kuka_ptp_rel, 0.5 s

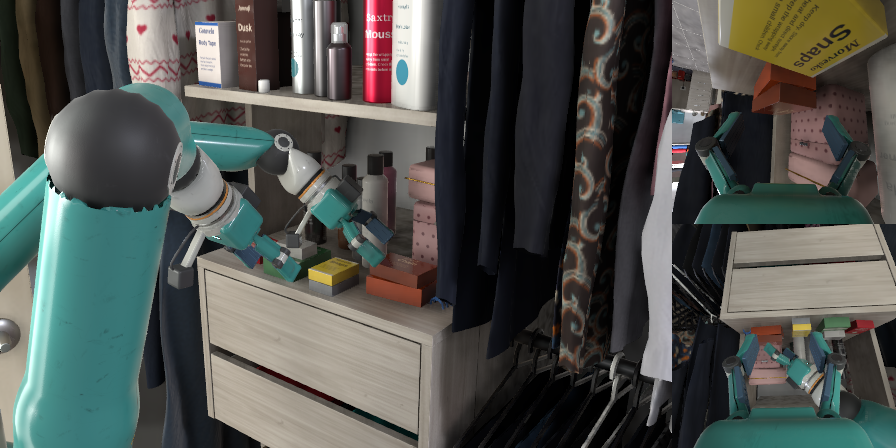R joints -41 -1 126 -58 48 72, 431 -94 108, 67 0 -74, 1 100 1, 66. L joints -24 51 58 19 43 -53, 659 -125 70, 35 -66 -66, 88 47 0, 96. Torso joints 527. Camera -201 -736 453, 73 61 -31, 64 -77 -1

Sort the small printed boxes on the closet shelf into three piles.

R: PTP_REL {A1 -0.15, A2 -0.16, A3 0.15, A4 -0.01, A5 0.10, A6 0.10}
L: PTP_REL {A1 -1.48, A2 7.75, A3 -10.89, A4 -4.35, A5 4.33, A6 4.37}
L: GRIP(56.0)
